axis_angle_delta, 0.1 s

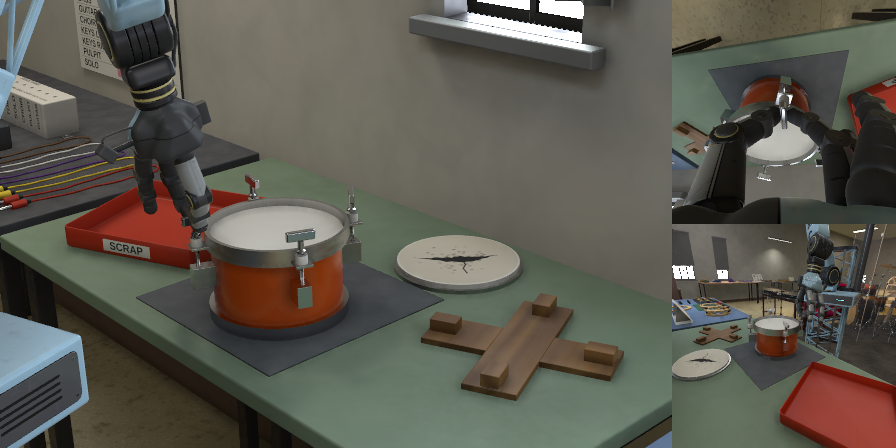R 604 77 977, 19 -11 -98, 48 88 0, 4, tips 0 -15 176, 30 96 176, 0 13 178, -30 96 175. Camera -557 -877 1555, 79 49 -37, 52 -86 -3

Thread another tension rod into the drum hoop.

position: 0.1 0.1 0.0; rotation: 0.03 -0.81 0.59 0.1; gripper: 0.0; thumb: 0.0 1.1 -0.5; index: 0.0 -0.1 0.0; middle: 0.0 -1.2 -0.5; ring: 0.0 -0.1 0.0
